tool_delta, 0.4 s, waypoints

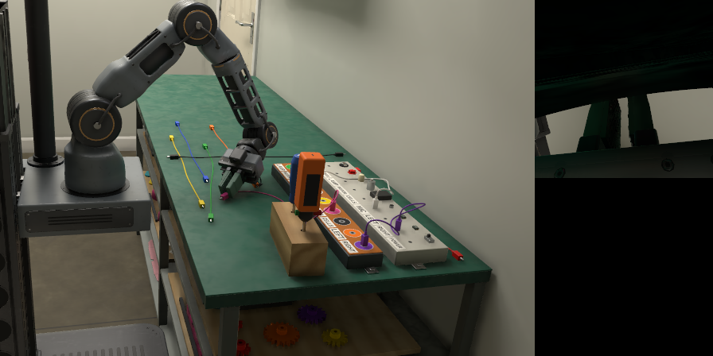R -54 549 1329, -38 50 -78, 90 -1 -44, 11. Base. Camera 576, 3 36 93, 100 -8 0

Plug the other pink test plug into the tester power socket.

R432580469509536540489 B500500500
